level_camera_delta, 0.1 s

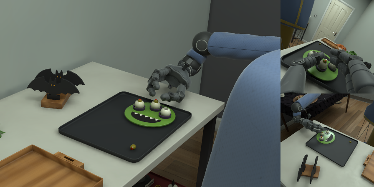R 101 602 1325, -46 5 -88, -80 -45 39, 15, tips 0 -20 176, 15 18 178, -15 18 179. Camera 670, 2 42 91, 100 -6 0

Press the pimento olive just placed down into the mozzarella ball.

R507500493500500500499t500500500i500500500m500500500
